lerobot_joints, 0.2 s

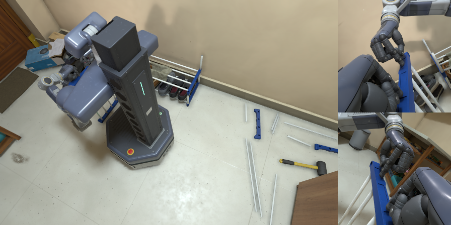R joints 47 37 -48 99 87 -86 -46, 446 -91 580, 3 45 -89, 26 86 44, 0, tips 21 43 81, 19 39 121, 6 44 74, -10 40 67, -22 38 60. L joints 11 27 -17 103 65 -91 -41, 438 0 579, 3 -45 -89, -25 86 -44, 0, tips 21 -43 81, 19 -40 122, 7 -43 74, -10 -40 66, -23 -39 60. Torso joints 169. Base. Camera -592 334 1586, 31 -37 -88, -82 -56 -5
{"right_j1.pos": 47.4, "right_j2.pos": 37.3, "right_j3.pos": -47.9, "right_j4.pos": 99.1, "right_j5.pos": 87.0, "right_j6.pos": -86.0, "right_j7.pos": -45.8, "right_grip.pos": 0, "right_thumb_x.pos": 21.3, "right_thumb_y.pos": 42.9, "right_thumb_z.pos": 80.6, "right_index_x.pos": 18.9, "right_index_y.pos": 38.8, "right_index_z.pos": 121.0, "right_middle_x.pos": 5.9, "right_middle_y.pos": 43.9, "right_middle_z.pos": 74.5, "right_ring_x.pos": -9.8, "right_ring_y.pos": 39.8, "right_ring_z.pos": 66.6, "right_little_x.pos": -22.1, "right_little_y.pos": 38.3, "right_little_z.pos": 59.8, "left_j1.pos": 10.6, "left_j2.pos": 26.8, "left_j3.pos": -16.9, "left_j4.pos": 102.7, "left_j5.pos": 65.5, "left_j6.pos": -90.7, "left_j7.pos": -41.5, "left_grip.pos": 0, "left_thumb_x.pos": 20.7, "left_thumb_y.pos": -42.9, "left_thumb_z.pos": 80.6, "left_index_x.pos": 18.9, "left_index_y.pos": -40.4, "left_index_z.pos": 121.8, "left_middle_x.pos": 6.6, "left_middle_y.pos": -43.4, "left_middle_z.pos": 74.5, "left_ring_x.pos": -9.8, "left_ring_y.pos": -39.9, "left_ring_z.pos": 65.9, "left_little_x.pos": -22.5, "left_little_y.pos": -38.6, "left_little_z.pos": 59.7, "t1.pos": 169.4, "forward.pos": 0.0, "left.pos": 0.0, "turn_left.pos": 0.0}

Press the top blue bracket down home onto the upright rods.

{"right_j1.pos": 47.2, "right_j2.pos": 38.0, "right_j3.pos": -47.4, "right_j4.pos": 99.4, "right_j5.pos": 87.3, "right_j6.pos": -86.2, "right_j7.pos": -44.9, "right_grip.pos": 0, "right_thumb_x.pos": 21.8, "right_thumb_y.pos": 44.0, "right_thumb_z.pos": 80.3, "right_index_x.pos": 17.9, "right_index_y.pos": 45.7, "right_index_z.pos": 124.0, "right_middle_x.pos": 5.9, "right_middle_y.pos": 43.9, "right_middle_z.pos": 74.4, "right_ring_x.pos": -9.6, "right_ring_y.pos": 39.6, "right_ring_z.pos": 66.6, "right_little_x.pos": -22.1, "right_little_y.pos": 38.3, "right_little_z.pos": 59.7, "left_j1.pos": 10.5, "left_j2.pos": 27.6, "left_j3.pos": -16.8, "left_j4.pos": 103.0, "left_j5.pos": 65.6, "left_j6.pos": -91.1, "left_j7.pos": -40.5, "left_grip.pos": 0, "left_thumb_x.pos": 21.3, "left_thumb_y.pos": -44.2, "left_thumb_z.pos": 81.3, "left_index_x.pos": 17.9, "left_index_y.pos": -45.4, "left_index_z.pos": 123.8, "left_middle_x.pos": 6.6, "left_middle_y.pos": -43.4, "left_middle_z.pos": 74.4, "left_ring_x.pos": -9.8, "left_ring_y.pos": -39.9, "left_ring_z.pos": 66.6, "left_little_x.pos": -22.2, "left_little_y.pos": -38.6, "left_little_z.pos": 59.9, "t1.pos": 170.1, "forward.pos": 0.1, "left.pos": 0.0, "turn_left.pos": 0.0}
